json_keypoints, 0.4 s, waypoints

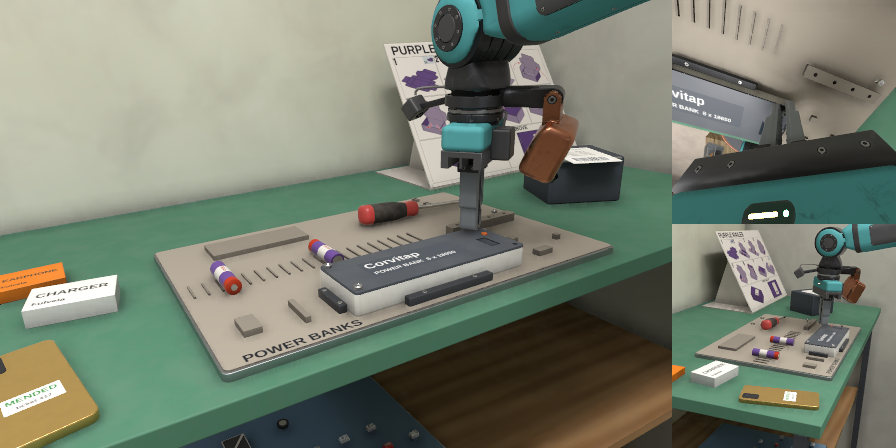R 472 -22 901, 0 1 -100, 51 -86 0, 7. Camera 25 431 1106, 82 -47 -32, -51 -86 -5
{"arm": {"points": [471.6, -23.0, 1020.6, 465.0, -10.5, 900.6, 478.9, -34.1, 900.5]}}

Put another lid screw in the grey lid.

{"arm": {"points": [471.7, -24.8, 1020.6, 469.9, -14.6, 900.6, 474.4, -34.1, 900.6]}}
